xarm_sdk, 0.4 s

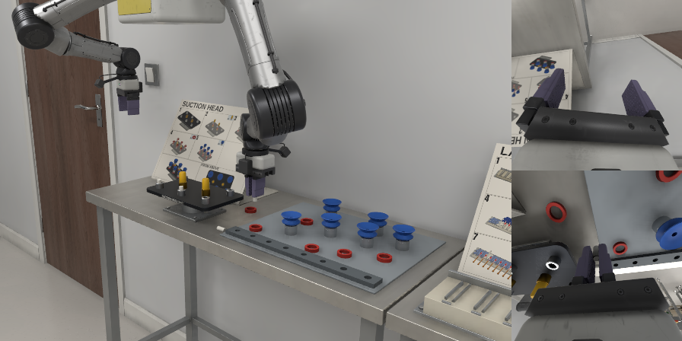R 174 -141 83, 0 0 -100, 29 -96 0, 10. L 24 475 231, 0 0 -100, 0 100 0, 94. Base. Camera -477 -1253 489, 49 83 -26, 86 -50 1
right.set_servo_cartesian([173.6, -140.8, 83.1, 180.0, -0.3, 17.1])
right.set_gripper_position(95)
left.set_servo_cartesian([24.3, 474.9, 231.4, 180.0, 0.0, -180.0])
left.set_gripper_position(850)
base.move(0.0, 0.0, 0.0)

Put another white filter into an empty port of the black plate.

right.set_servo_cartesian([141.3, -73.3, 115.9, 179.9, -0.2, 17.1])
right.set_gripper_position(4)
left.set_servo_cartesian([24.4, 474.6, 231.3, 180.0, 0.0, -180.0])
